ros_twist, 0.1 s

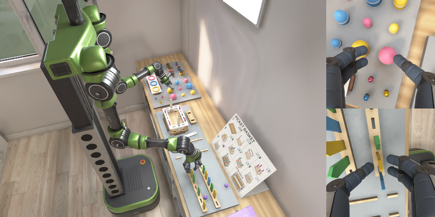R 435 -385 880, -12 -14 -98, -99 2 12, 22, tips 0 -20 145, 12 19 147, -12 19 147. L 530 366 904, 45 18 -87, 16 -98 -12, 43, tips 0 31 145, 12 -30 146, -12 -29 146. Base. Camera 178 -983 2070, 13 69 -71, 96 -26 -7

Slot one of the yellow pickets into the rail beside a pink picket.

right_twist: {linear: {x: -0.001, y: 0.004, z: -0.006}, angular: {x: 0.00, y: 0.00, z: 0.00}}
right_gripper: {position: 0.022}
right_thumb: {thumb_x: 0.000, thumb_y: 0.000, thumb_z: 0.000}
right_index: {index_x: 0.000, index_y: 0.000, index_z: 0.000}
right_middle: {middle_x: 0.000, middle_y: 0.000, middle_z: 0.000}
left_twist: {linear: {x: 0.000, y: 0.000, z: 0.000}, angular: {x: 0.00, y: 0.00, z: 0.00}}
left_gripper: {position: 0.044}
left_thumb: {thumb_x: 0.000, thumb_y: 0.000, thumb_z: 0.000}
left_index: {index_x: 0.000, index_y: 0.000, index_z: 0.000}
left_middle: {middle_x: 0.000, middle_y: 0.000, middle_z: 0.000}
cmd_vel: {linear: {x: 0.000, y: 0.000}, angular: {z: 0.00}}
